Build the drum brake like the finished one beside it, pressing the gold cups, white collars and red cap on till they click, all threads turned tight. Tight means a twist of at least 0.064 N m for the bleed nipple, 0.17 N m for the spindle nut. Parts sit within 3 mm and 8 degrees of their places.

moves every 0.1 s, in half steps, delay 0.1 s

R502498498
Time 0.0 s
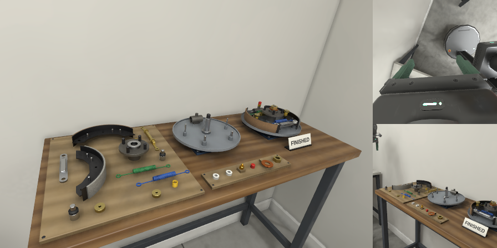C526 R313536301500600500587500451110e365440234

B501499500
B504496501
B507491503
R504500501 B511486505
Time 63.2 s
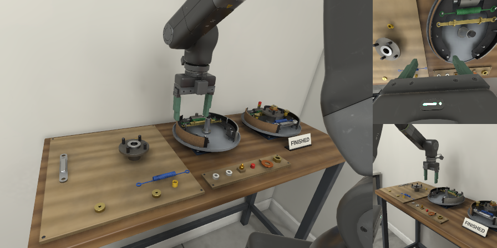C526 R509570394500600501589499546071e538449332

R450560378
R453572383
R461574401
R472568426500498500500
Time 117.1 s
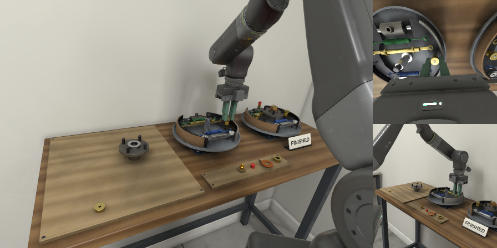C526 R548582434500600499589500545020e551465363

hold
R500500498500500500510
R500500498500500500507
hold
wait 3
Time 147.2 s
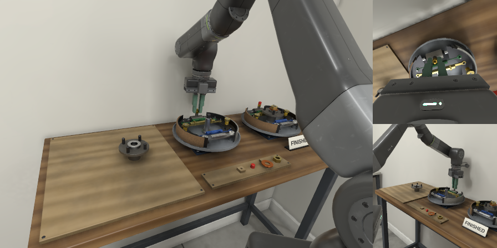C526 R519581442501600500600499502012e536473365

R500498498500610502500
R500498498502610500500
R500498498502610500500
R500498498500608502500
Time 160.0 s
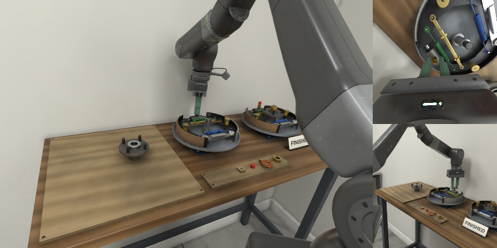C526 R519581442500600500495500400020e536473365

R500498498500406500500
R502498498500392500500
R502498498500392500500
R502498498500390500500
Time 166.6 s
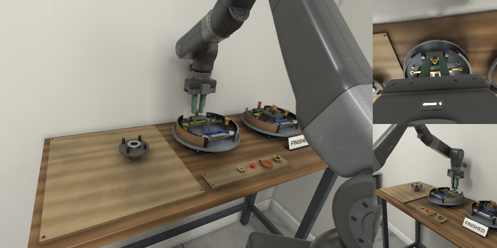C526 R519581442500600500579500562020e536473365

R500498498500398500500
R502498498500398500500
R503498497500404500480
R503498497500440500500
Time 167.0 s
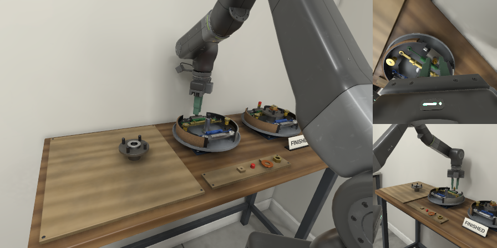C526 R519581442500600500514500599020e536473365

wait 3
R500498498
hold
hold
R500498498502544500500
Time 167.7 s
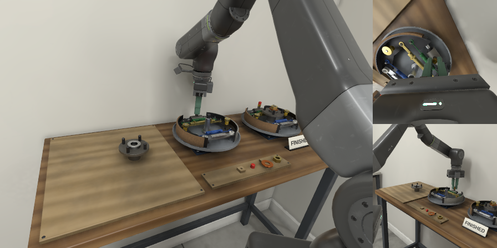C526 R519581442500600500505500600012e536473365

R500498498502588500500
R500498498500604500500
R500498498500606500500
R500498498500606500500
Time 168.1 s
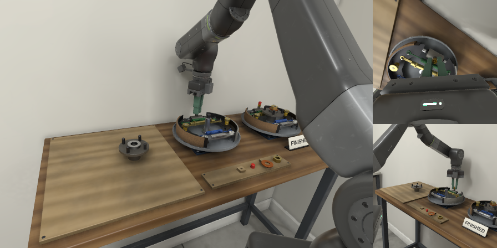C526 R519581442500600500563500577012e536473365

R500498498500606500500
R500498498502606500500
R500498498502606500500
R500498498502606500500
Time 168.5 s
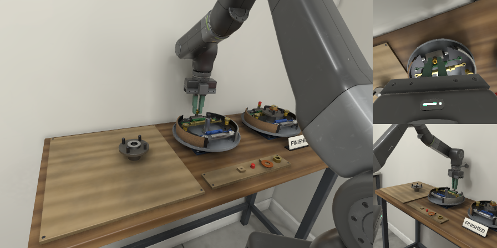C526 R519581442500600500600500507012e536473365

R502498498500606500500
R502498498500606502500
R502498498500606500500
R500498498500606500500
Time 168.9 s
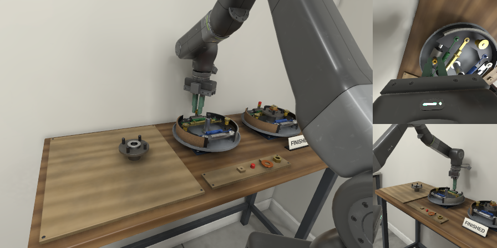C526 R519581442500600500574500433012e536473366

R501498496502598500500
R502498498502562500500
R502498498500522500500
hold
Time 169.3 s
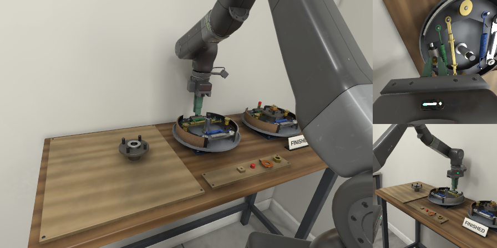C526 R519581442500600500527500404012e536473365

hold
hold
hold
hold
R504496499
hold
hold
R502498498
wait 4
R502498498
hold
hold
R502498498500500500510
R502498498500500500508
hold
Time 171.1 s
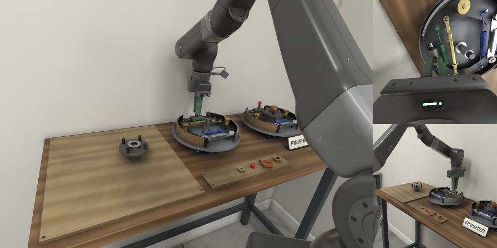C526 R519581442500600500526500403022e536473366

hold
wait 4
R501498496
R499498496
hold
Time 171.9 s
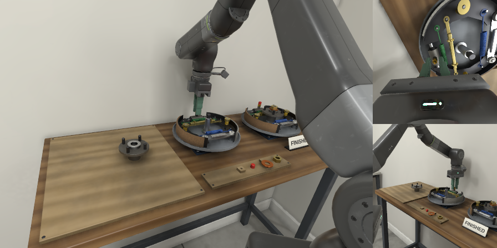C526 R519581442500600500526500403020e536473365

hold
R502496498
R503486497
R506470491500496500500
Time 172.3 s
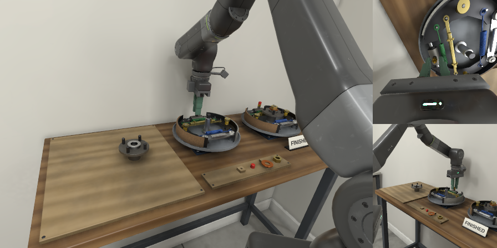C526 R519579442500600500527500404020e536472365

R516454475500486500500
R530446458500472500500
R552462432500456500500
R568484411500442500500
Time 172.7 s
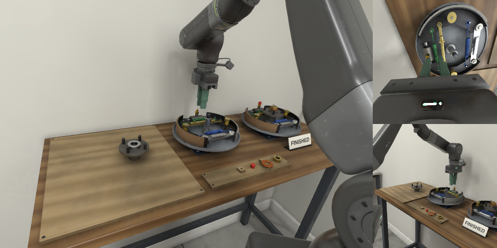C526 R527571430500600500551500414020e542462356

R577494399500432500500
R579500395500430500500
R580514393500430500500
R577530395498428500500
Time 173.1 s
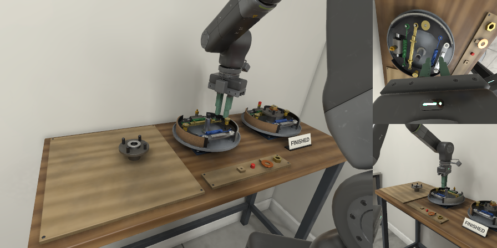C526 R542572410500600501584501446020e551451342

R577550397498430500500
R574566400500432498500
R565570414500442498500
R550564433498456500500
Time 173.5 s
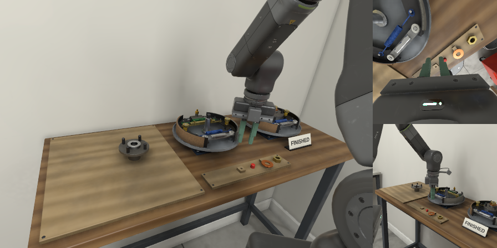C526 R558586389500600501600500493020e556449339

R529544462498474500500
R512524482500490500500
hold
R500502498
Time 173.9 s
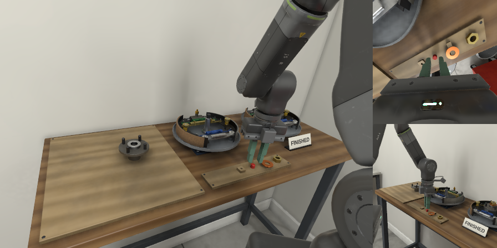C526 R562592383499600500600501505020e556450343

hold
hold
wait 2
R500498498500498500500
R500500500
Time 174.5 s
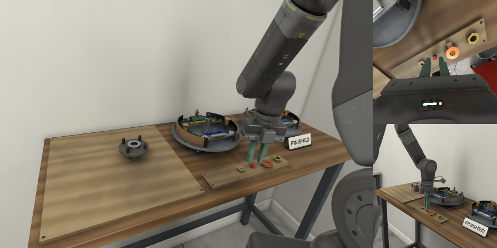C526 R561593383500600500600500505020e556451343

hold
hold
hold
R500514498
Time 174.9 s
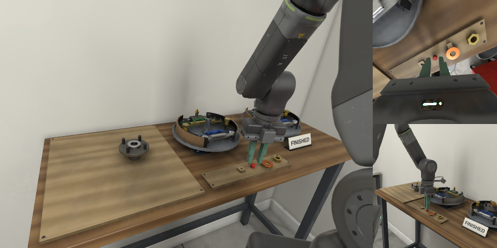C526 R561593384500600500600500506020e556451344

R500526498
R502522500
R502512498
R500504498
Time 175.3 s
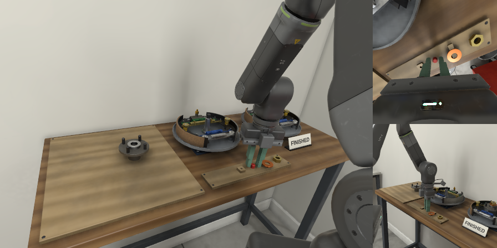C526 R562597384500600500600500506020e555454348

hold
R500498498500500500480
hold
hold
hold
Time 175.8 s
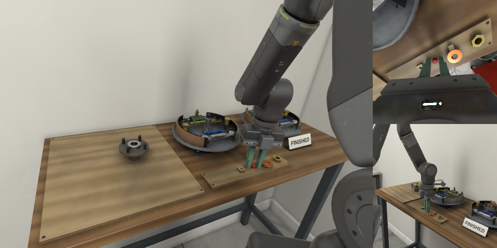C526 R561597384500600500600500506012e555454348

hold
hold
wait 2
R500486500
R497468503
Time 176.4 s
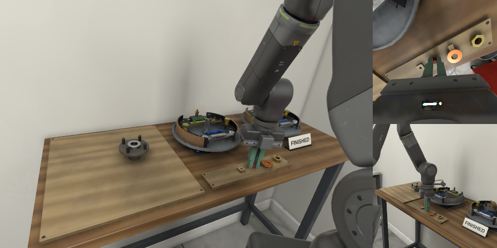C526 R561597384500600500600500506009e555453347

R483440521
R465416543500498500500
R447404572500496500500
R429408595500494500500
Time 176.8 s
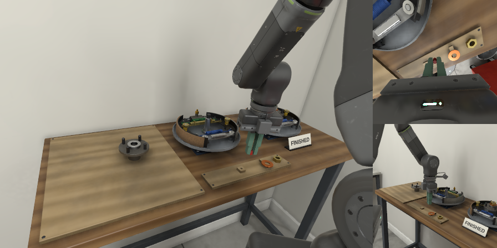C526 R556582391500600500600500507009e555448337

R421432605500494500500
R418460608500496500500
R419484611500496500500
R419496611502494502500
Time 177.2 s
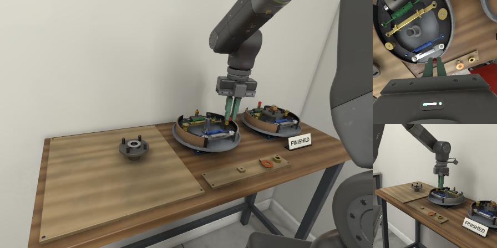C526 R537569418501600499599499511009e548454346

R423500605502494502500
R427502596502496500500
R445512571502496500500
R465522547
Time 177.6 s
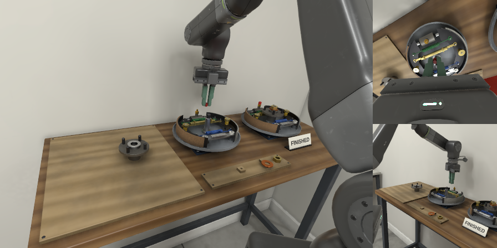C526 R521570439500600499599500515009e539466360

R485524521
R497522505
R502512498
hold
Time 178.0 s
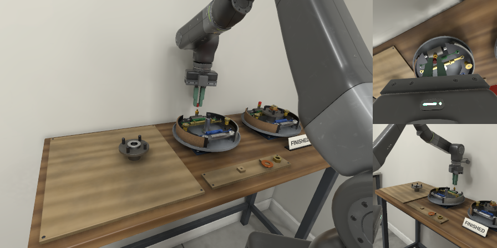C526 R519575442500600500599500516010e537470363

hold
hold
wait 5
R502500498
R502502498
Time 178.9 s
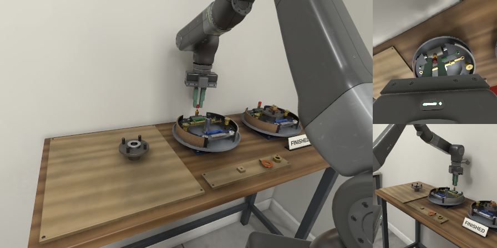C526 R519575442500600500599500516012e537470363

R503506497
R503508497
R502510498
R502510498
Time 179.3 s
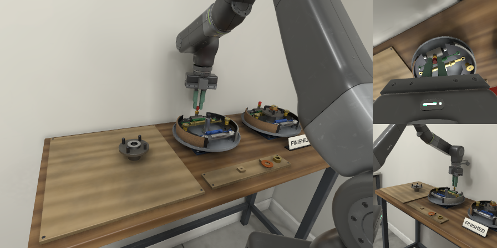C526 R519577442500600500599500516012e537471364

R503508497
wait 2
R501498496500500500510
R501498496500500500507
hold
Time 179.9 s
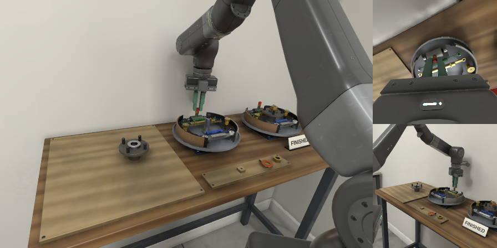C526 R519578442500600500599500516012e537472364

hold
R502498498
hold
hold
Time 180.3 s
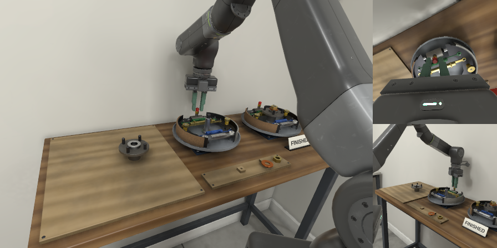C526 R519578442500600500599500516019e537472364

R500490498
R500482498
R500480498
R502486498
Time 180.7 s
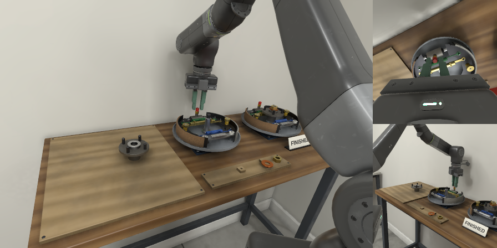C526 R519576442500600500599500516019e537471363

hold
hold
R500498498500500500488
hold
hold
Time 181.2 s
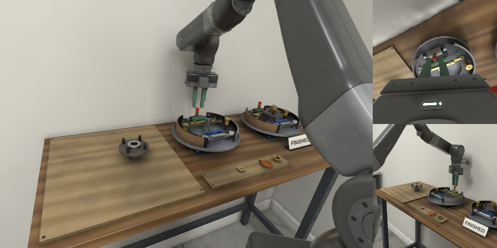C526 R519575442500600500599500516011e537470363

R502498498
hold
R502504498
R500510498
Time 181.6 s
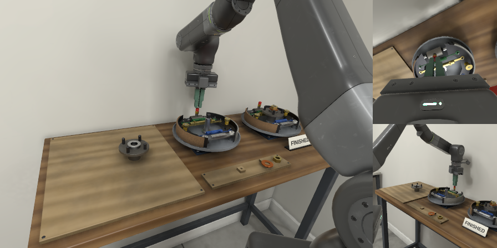C526 R519576442500600500599500516004e537471364

R500512498
R500516498
R502522498
R502528498
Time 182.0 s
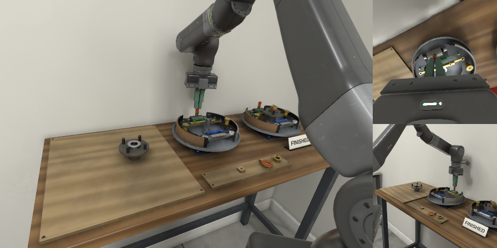C526 R519577442500600501599500516004e537471364

R503528497498500500500
hold
hold
R501504496500500500500
R499482494
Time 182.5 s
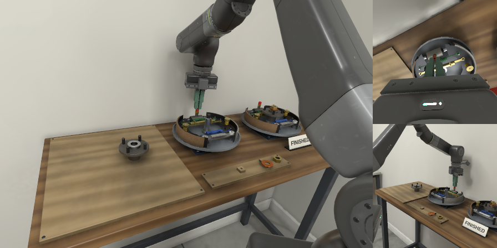C526 R519577442500600501599500516004e537471364

R490478481500498500500
R475484464502494500540
R453496438500488500540
R431496415500484500540
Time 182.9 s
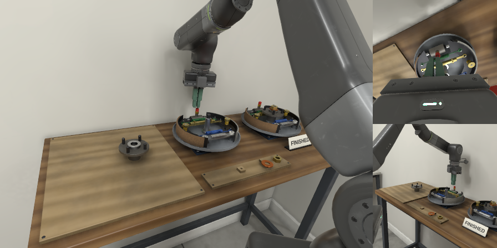C526 R515574437500600501598500519004e535467358

R420498400500484500540
R418498393500482500500
R416498393500482500500
R416498393500482500500
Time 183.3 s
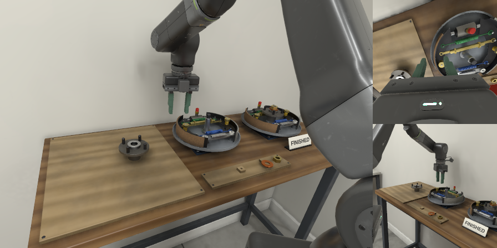C526 R494574412500600501594499533047e527460345

R415498394498482502500
R419502397498482502500
R430518410498484500500
R444530430500488500500
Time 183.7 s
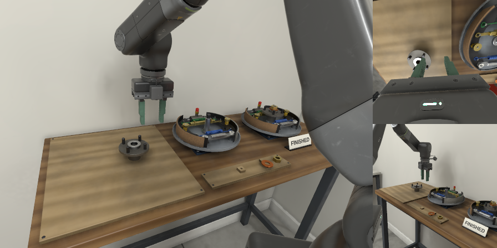C526 R478575393500600501590500544047e520458333

R467532457
R488524481500498502500
R499512494
hold
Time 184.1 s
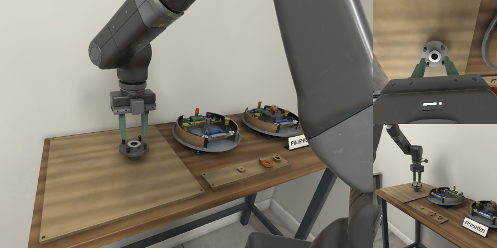C526 R471581385500600501588500548047e516460332

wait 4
R502500500
hold
hold
hold
R502520498500498500500
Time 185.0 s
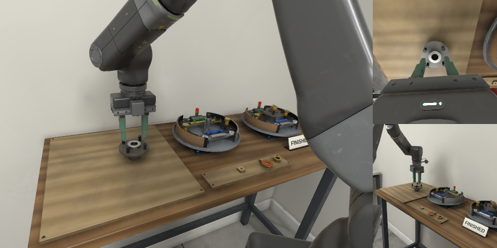C526 R471581385500600501588500548047e516460332

R502540498
R502534498
R502514500
R502504498
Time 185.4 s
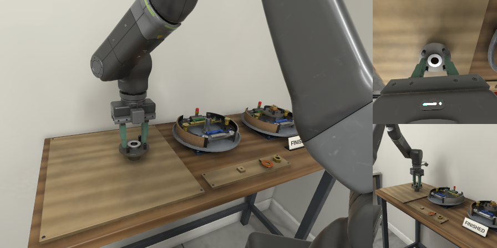C526 R471588385500600500587500549047e513463334

hold
hold
R500498498500500500460
R500498500500500500460
R502498500500500500460
